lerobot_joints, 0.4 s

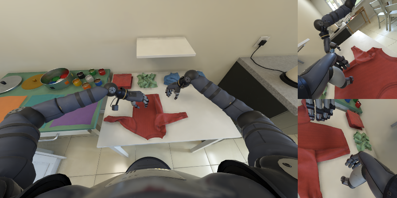R joints 45 41 -50 93 60 -72 -7, 553 -201 103, -13 -15 -98, 70 69 -19, 37, tips 15 21 124, 21 73 125, 4 73 125, -13 74 122, -27 76 109. L joints 62 40 -82 99 101 -40 -45, 472 17 123, 2 -24 -97, -5 97 -24, 31, tips 15 -24 124, 21 -70 125, 4 -70 125, -12 -70 122, -28 -72 109. Torso joints 739. Base. Camera 124 -5 662, 60 -4 -80, -7 -100 0
{"right_j1.pos": 45.1, "right_j2.pos": 41.4, "right_j3.pos": -50.1, "right_j4.pos": 93.3, "right_j5.pos": 60.3, "right_j6.pos": -71.5, "right_j7.pos": -6.8, "right_grip.pos": 39, "right_thumb_x.pos": 15.0, "right_thumb_y.pos": 20.7, "right_thumb_z.pos": 124.0, "right_index_x.pos": 21.0, "right_index_y.pos": 73.1, "right_index_z.pos": 125.0, "right_middle_x.pos": 4.0, "right_middle_y.pos": 73.0, "right_middle_z.pos": 124.9, "right_ring_x.pos": -12.7, "right_ring_y.pos": 73.9, "right_ring_z.pos": 121.8, "right_little_x.pos": -27.5, "right_little_y.pos": 75.8, "right_little_z.pos": 109.4, "left_j1.pos": 61.6, "left_j2.pos": 39.5, "left_j3.pos": -82.4, "left_j4.pos": 98.7, "left_j5.pos": 100.6, "left_j6.pos": -40.5, "left_j7.pos": -45.5, "left_grip.pos": 32, "left_thumb_x.pos": 15.1, "left_thumb_y.pos": -23.9, "left_thumb_z.pos": 124.3, "left_index_x.pos": 21.1, "left_index_y.pos": -70.2, "left_index_z.pos": 125.1, "left_middle_x.pos": 4.4, "left_middle_y.pos": -69.8, "left_middle_z.pos": 125.5, "left_ring_x.pos": -12.3, "left_ring_y.pos": -70.4, "left_ring_z.pos": 122.0, "left_little_x.pos": -28.0, "left_little_y.pos": -72.1, "left_little_z.pos": 109.2, "t1.pos": 738.7, "forward.pos": 0.0, "left.pos": 0.0, "turn_left.pos": 0.0}

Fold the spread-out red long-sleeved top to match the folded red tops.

{"right_j1.pos": 36.0, "right_j2.pos": 50.1, "right_j3.pos": -45.9, "right_j4.pos": 104.6, "right_j5.pos": 53.7, "right_j6.pos": -66.6, "right_j7.pos": 9.7, "right_grip.pos": 39, "right_thumb_x.pos": 15.1, "right_thumb_y.pos": 20.6, "right_thumb_z.pos": 124.0, "right_index_x.pos": 20.9, "right_index_y.pos": 73.2, "right_index_z.pos": 125.0, "right_middle_x.pos": 4.0, "right_middle_y.pos": 73.1, "right_middle_z.pos": 124.9, "right_ring_x.pos": -12.7, "right_ring_y.pos": 74.0, "right_ring_z.pos": 121.8, "right_little_x.pos": -27.4, "right_little_y.pos": 76.0, "right_little_z.pos": 109.4, "left_j1.pos": 64.1, "left_j2.pos": 39.2, "left_j3.pos": -81.6, "left_j4.pos": 93.2, "left_j5.pos": 102.1, "left_j6.pos": -46.5, "left_j7.pos": -47.9, "left_grip.pos": 32, "left_thumb_x.pos": 15.3, "left_thumb_y.pos": -24.1, "left_thumb_z.pos": 124.3, "left_index_x.pos": 21.1, "left_index_y.pos": -70.2, "left_index_z.pos": 125.1, "left_middle_x.pos": 4.4, "left_middle_y.pos": -69.8, "left_middle_z.pos": 125.5, "left_ring_x.pos": -12.2, "left_ring_y.pos": -70.5, "left_ring_z.pos": 121.9, "left_little_x.pos": -28.0, "left_little_y.pos": -72.3, "left_little_z.pos": 109.2, "t1.pos": 738.7, "forward.pos": 0.0, "left.pos": 0.0, "turn_left.pos": 0.0}
